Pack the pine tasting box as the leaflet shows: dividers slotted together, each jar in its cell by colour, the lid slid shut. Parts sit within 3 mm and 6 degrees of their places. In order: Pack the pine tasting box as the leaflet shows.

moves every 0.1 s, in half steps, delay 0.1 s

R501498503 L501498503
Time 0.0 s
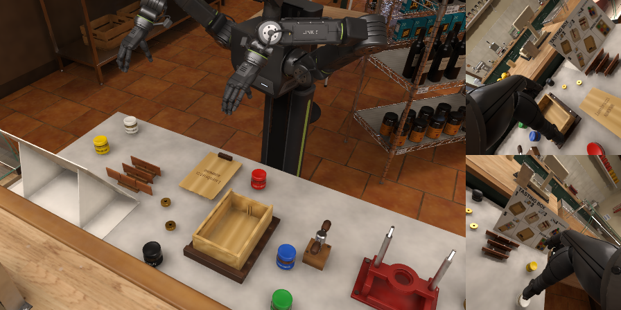C540 R422649539500600500429500430080t513490603i518589604m503590605r489590602l476588586e437611631 L503649482500600500571500570081t513510603i518411604m503410605r489410602l476412586e594611511

R501494503 L501494503
R501480503e499482497 L501480503e498482499
R501460503e499464497 L501460503e498462499
R501442503e501448498 L501444503e498446499
R501438503e501444498 L501438503e497442501
R501442503e501446498 L501442503e498444499
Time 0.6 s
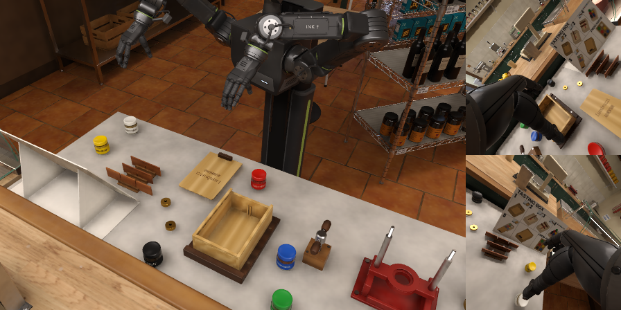C540 R421644539500600500429500430080t513490603i518589604m503590605r489590602l476588586e437606631 L503644482500600500571500570081t513510603i518411604m503410605r489410602l476412586e594606511

R501456503e498452499 L501456503e499452497
hold
hold
hold
hold
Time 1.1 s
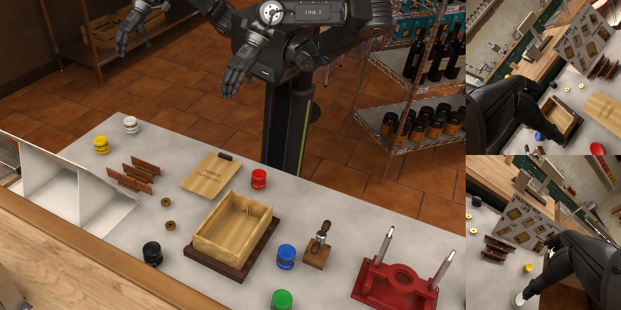C540 R422636539500600500429500430080t513490603i518589604m503590605r489590602l476588586e437598631 L503636482500600500571500570081t513510603i518411604m503410605r489410602l476412586e594598511

L502496501
R501498503 L510494491499496502500
L526492474499490508500
L550490449498482514500
L574490423500476522500e566546498
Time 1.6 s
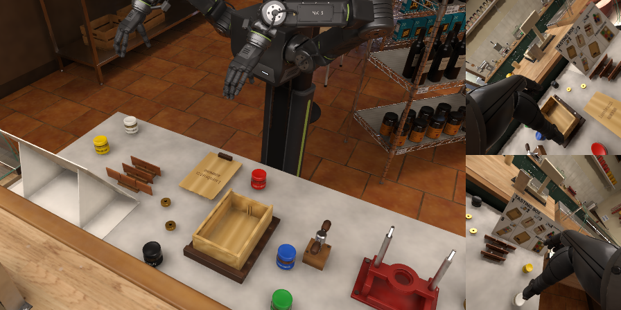C540 R421636539500600500429500430080t513490603i518589604m503590605r489590602l476588586e437598631 L505635479498600500569501573081t513510603i518411604m503410605r489410602l476412586e596599511

L598498403501468529500e580566495
L612514389503462534500e590592493
L618538385508460538500e589620486
L607570387511462540500e577646478
L579606397518466538500e553666468
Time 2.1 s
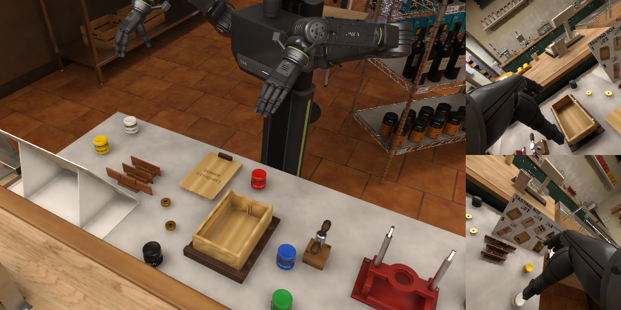C540 R422636539500600500429500430080t513490603i518589604m503590605r489590602l476588586e437598631 L525637459476597500549512586081t513510603i518411604m503410605r489410602l476412586e612614510

L536636415523472534500e519676456
L483658443528482525500e481670448
L429664472529492514500e445658440
L384658501526502505500e413632435
L347638526519510497500e389610435
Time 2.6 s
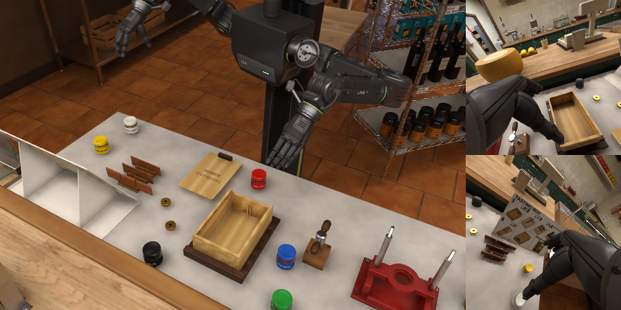C540 R422636538500600500429500430080t513490603i518589604m503590605r489590602l476588586e437597631 L526665444456589511533504594081t513510603i518411604m503410605r489410602l476412586e616647501

L322610550511518489500e365576434
L311582567500522485500e352546439
L314556579491524481500e351514447
L328532583481526479500e355490458
L349514579474524478500e365474469
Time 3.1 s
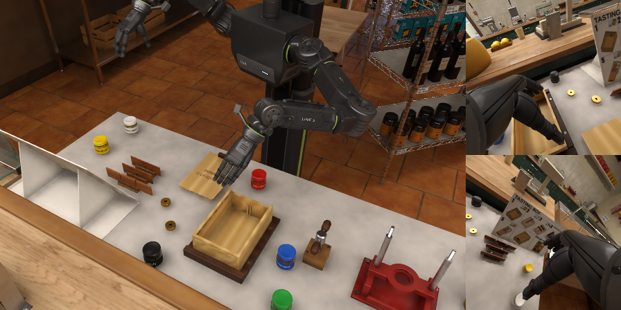C540 R421636538500600500429500430080t513490603i518589604m503590605r489590602l476588586e437597631 L491686455466592521545496589081t513510603i518411604m503410605r489410602l476412586e591663489

L373500570470522479500e379462479
L399492559470518483500e394462488
L424488546473514486500e420462494
L447488532478510491500e444468498
L468490519485506494500e463476500
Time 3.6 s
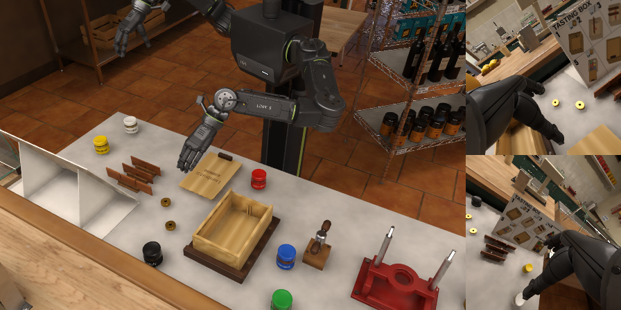C540 R421636539500600500429500430080t513490603i518589604m503590605r489590602l476588586e437597632 L469686466481598507557505582081t513510603i518411604m503410605r489410602l476412586e567657484

hold
L496498505
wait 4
L503498503
hold
hold
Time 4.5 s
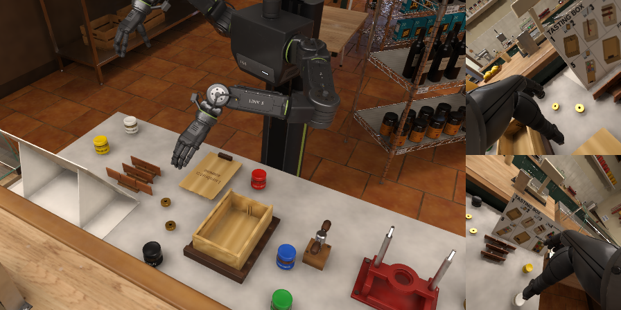C540 R421636539500600500429500430080t513490603i518589604m503590605r489590602l476588586e437597632 L466686468483599502558508581081t513510603i518411604m503410605r489410602l476412586e563654484

hold
L501498503 B500499500
B503492500
B507479499
B511464499
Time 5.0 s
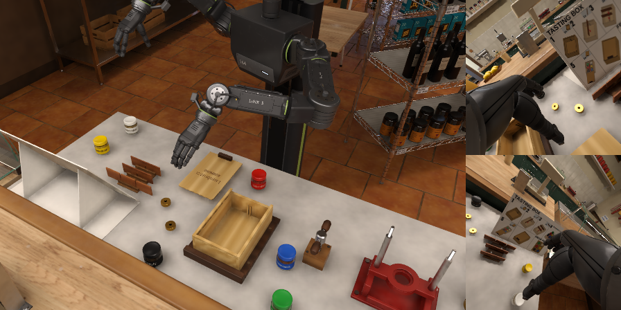C540 R421635539500600500429500430080t513490603i518589604m503590605r489590602l476588586e436597632 L465685468483598503558508581081t513510603i518411604m503410605r489410602l476412586e562654484

B515452499
L492498509498500499500 B518444499
B519440498
B518442498
B517447499
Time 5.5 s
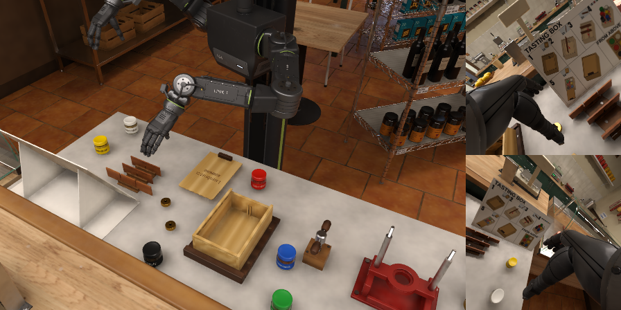C540 R394636553500600500428500430080t513490603i518589604m503590605r489590602l476588586e413598645 L438686482483599502559508581081t513510603i518411604m503410605r489410602l476412586e539654496

B514456499
B510468499
B505483499
hold
L510498496
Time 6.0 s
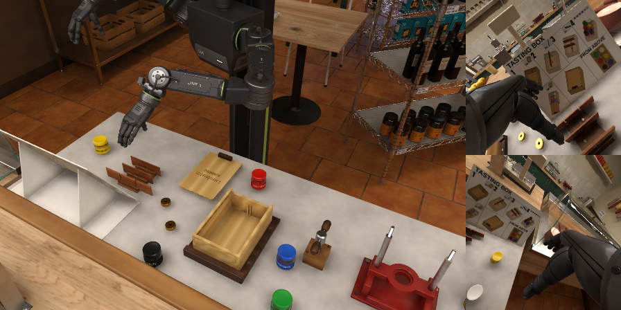C540 R378636563501600500428500430080t513490603i518589604m503590605r489590602l476588586e395597655 L421686492483599502559508580081t513510603i518411604m503410605r489410602l476412586e520654506

hold
hold
hold
hold
hold
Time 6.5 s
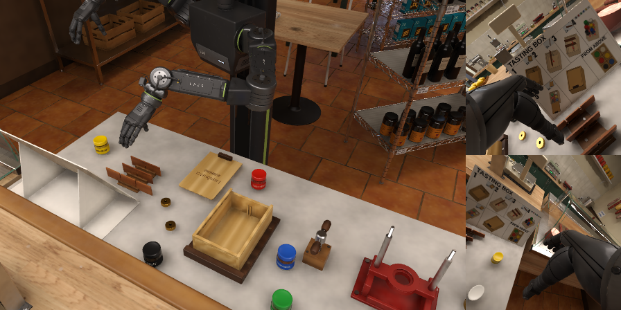C540 R379636562500600500428500430080t513490603i518589604m503590605r489590602l476588586e395597655 L422686491483599502559508580081t513510603i518411604m503410605r489410602l476412586e520654506

hold
L498512499t500497501i500503501m500503500r500503500l500502501
L488530497499498502500t500492501i500509501m500509500r500509500l500506503
L476558494501496503500t500488501i500512501m500512500r500512500l500508504
L467582490500496504500t500488500i500512500m500512500r500512500
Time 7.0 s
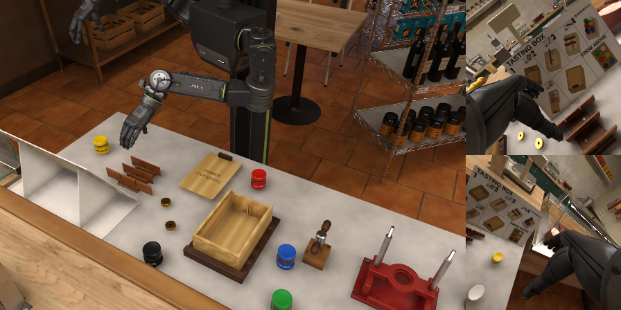C540 R379636562500600500428500430080t513490603i518589604m503590605r489590602l476588586e395597655 L421689490482598502558509581070t513502605i518420606m503419605r490419602l476418589e519656506

L460604487501494507500t500489500i500511500m500512500r500512500l501506503
L459612485t500489500i500511500m500512500r500512500l501509502
L462606488499494506500t500487500i500511500m500512500r500512500l500510502e461548514
L469592491499496506500t500489500i500511500m500512500r500512500l500512500
L480570496t500490500i500511500m500511500r500511500
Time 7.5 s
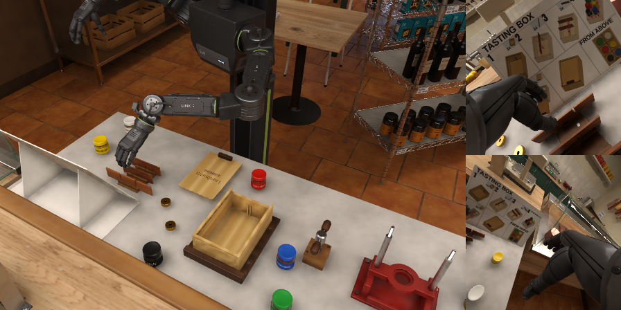C540 R379636562500600500428500430080t513490603i518589604m503590605r489590602l476588586e395597655 L414708487479598503555509583037t513486605i518436606m503436605r490436602l477431593e513664508

L490548498t500492500i500506500m500505500r500505500
L497528501t500497500i500504500m500504500r500503500l499505499
L502512501m500501500l500506500
Lt500495499i500504499m500503500l500505500
Lt500498500i500500499m500501500
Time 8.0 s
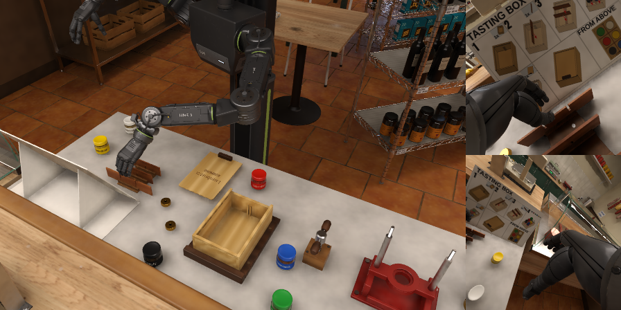C540 R379636562500600500428500430080t513490603i518589604m503590605r489590602l476588586e395597655 L412717487478597502555511583019t513477605i518446605m503445605r490444602l477442592e510668509

Li500499500
hold
L501506503
L502520501
L504536502
L504546502
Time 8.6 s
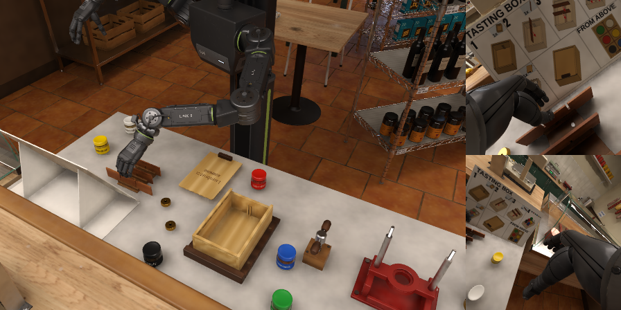C540 R379636562500600500428500430080t513490603i518589604m503590605r489590602l476588586e395597655 L412719487478597502555511583018t513476605i518445605m503446605r490444602l477443592e510669510

L502548501
L501544503
L501530503
L501518503
hold
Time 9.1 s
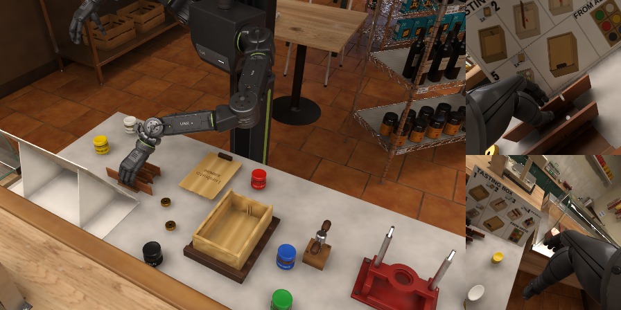C540 R379636562500600500428500430080t513490603i518589604m503590605r489590602l476588586e395597655 L412727487478597502555510583018t513476605i518445605m503446605r490444602l477443592e510673511

hold
Lt500494500i500506500m500505500r500505500l500505500
hold
Lt500494500i500506500m500506500r500506500l500505500
Lt500495500i500506500m500506500r500506500l500505500
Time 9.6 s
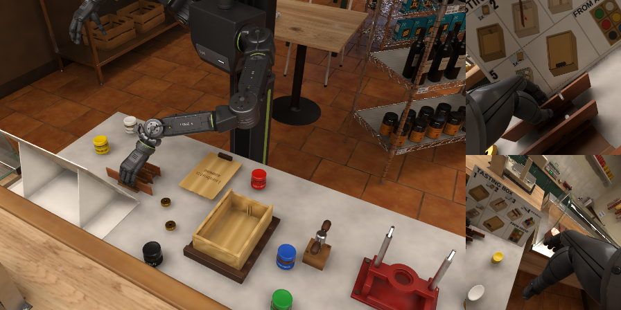C540 R379636562500600500428500430080t513490603i518589604m503590605r489590602l476588586e395597655 L412728487478597502555511583009t513471605i518450606m503450606r490449602l477447592e510674511

Lt500495500i500506500m500506500r500506500l500505500
Lt500494500i500506500m500506500r500506500l500505500
Lt500497499i500503499m500501499r500507500l500507500
Lt500494497i500504498l500506500
Li500502498r500502499
